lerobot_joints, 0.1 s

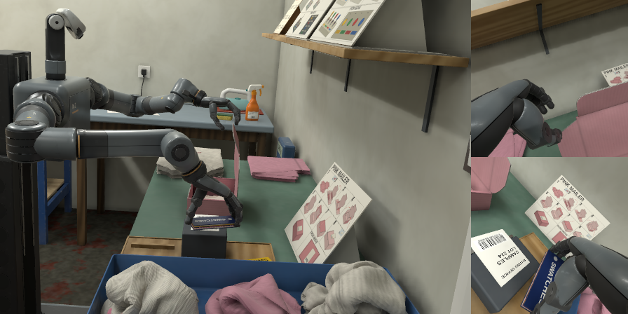R joints 29 86 -27 97 88 -54 -1, 608 -438 136, 1 -1 -100, 95 32 1, 96, tips 16 -17 120, 30 110 122, 6 110 124, -18 102 121. L joints 35 68 -30 127 28 -57 80, 629 166 272, 47 -35 -81, -88 -15 -45, 40, tips 17 -19 124, 26 -75 125, 6 -75 124, -15 -75 121. Torso joints 589. Base. Camera 636 -1641 626, 1 97 -26, 100 1 8
{"right_j1.pos": 28.8, "right_j2.pos": 85.6, "right_j3.pos": -26.7, "right_j4.pos": 97.5, "right_j5.pos": 88.1, "right_j6.pos": -53.7, "right_j7.pos": -1.1, "right_grip.pos": 100, "right_thumb_x.pos": 16.5, "right_thumb_y.pos": -17.1, "right_thumb_z.pos": 119.6, "right_index_x.pos": 29.5, "right_index_y.pos": 110.2, "right_index_z.pos": 121.6, "right_middle_x.pos": 5.6, "right_middle_y.pos": 109.7, "right_middle_z.pos": 123.6, "right_ring_x.pos": -17.6, "right_ring_y.pos": 102.3, "right_ring_z.pos": 121.0, "left_j1.pos": 35.2, "left_j2.pos": 67.9, "left_j3.pos": -30.4, "left_j4.pos": 126.7, "left_j5.pos": 27.9, "left_j6.pos": -56.6, "left_j7.pos": 80.5, "left_grip.pos": 41, "left_thumb_x.pos": 17.1, "left_thumb_y.pos": -18.6, "left_thumb_z.pos": 123.5, "left_index_x.pos": 26.1, "left_index_y.pos": -74.9, "left_index_z.pos": 124.6, "left_middle_x.pos": 5.6, "left_middle_y.pos": -74.7, "left_middle_z.pos": 124.2, "left_ring_x.pos": -15.1, "left_ring_y.pos": -75.4, "left_ring_z.pos": 121.2, "t1.pos": 588.5, "forward.pos": 0.0, "left.pos": 0.0, "turn_left.pos": 0.0}

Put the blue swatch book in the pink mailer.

{"right_j1.pos": 30.0, "right_j2.pos": 84.0, "right_j3.pos": -26.1, "right_j4.pos": 101.5, "right_j5.pos": 90.3, "right_j6.pos": -56.2, "right_j7.pos": -5.1, "right_grip.pos": 100, "right_thumb_x.pos": 16.4, "right_thumb_y.pos": -8.9, "right_thumb_z.pos": 121.6, "right_index_x.pos": 28.6, "right_index_y.pos": 97.8, "right_index_z.pos": 125.5, "right_middle_x.pos": 5.6, "right_middle_y.pos": 101.8, "right_middle_z.pos": 125.3, "right_ring_x.pos": -17.2, "right_ring_y.pos": 102.3, "right_ring_z.pos": 121.2, "left_j1.pos": 35.2, "left_j2.pos": 67.9, "left_j3.pos": -30.4, "left_j4.pos": 126.7, "left_j5.pos": 28.0, "left_j6.pos": -56.6, "left_j7.pos": 80.5, "left_grip.pos": 42, "left_thumb_x.pos": 17.2, "left_thumb_y.pos": -18.6, "left_thumb_z.pos": 123.5, "left_index_x.pos": 26.0, "left_index_y.pos": -75.4, "left_index_z.pos": 124.6, "left_middle_x.pos": 5.6, "left_middle_y.pos": -74.6, "left_middle_z.pos": 124.2, "left_ring_x.pos": -15.2, "left_ring_y.pos": -75.8, "left_ring_z.pos": 121.2, "t1.pos": 588.5, "forward.pos": 0.0, "left.pos": 0.0, "turn_left.pos": 0.0}
